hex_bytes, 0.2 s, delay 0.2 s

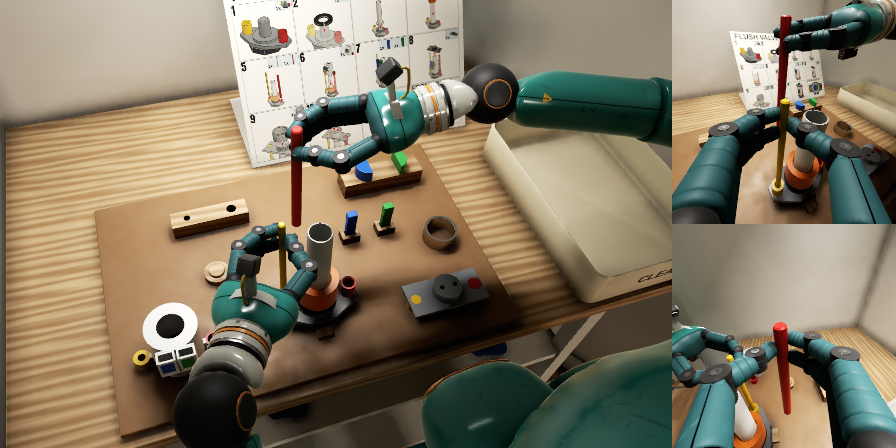R -14 501 508, -96 20 -22, -22 1 98, 8, tips 0 -15 144, 12 10 146, -12 10 146. L -33 569 410, 20 21 96, 98 -2 -20, 2, tips 0 10 145, 12 -9 146, -12 -10 146. Base. Camera 770, 4 79 61, 100 -6 0

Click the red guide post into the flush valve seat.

6F16A073788B80F7E5FFF800800800800800800800800800800800800800800800FFF800800800800800800800800800800800800
